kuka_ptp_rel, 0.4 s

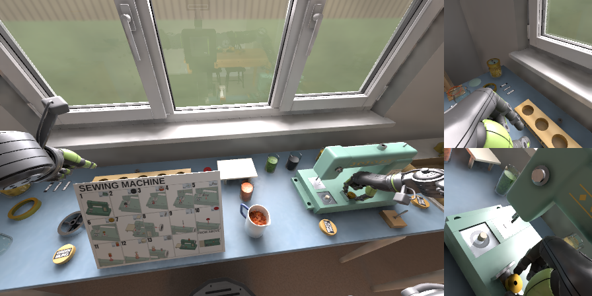R joints -17 99 -25 80 -21 32 100, 377 -565 80, 0 1 -100, 92 40 1, 15, tips 15 25 124, 15 65 125, 6 43 74, -10 41 66, -22 39 59. L joints 79 72 -61 139 53 -110 133, 419 321 322, 48 -17 -86, -34 -94 0, 2, tips 15 -34 124, 16 -60 125, 7 -43 74, -10 -40 66, -21 -39 59. Torso joints 421. Base. Camera 104 -11 636, 73 -8 -68, -11 -99 0

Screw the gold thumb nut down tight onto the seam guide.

R: PTP_REL {A1 0.37, A2 0.39, A3 -0.88, A4 0.61, A5 0.73, A6 -1.07, A7 0.40}
R: GRIP(0.0)
R: SET_thumb({thumb_x 0.9, thumb_y 8.2, thumb_z -1.0})
R: SET_index({index_x 1.2, index_y -8.9, index_z -1.6})
R: SET_ring({ring_x 0.0, ring_y 0.0, ring_z -1.2})
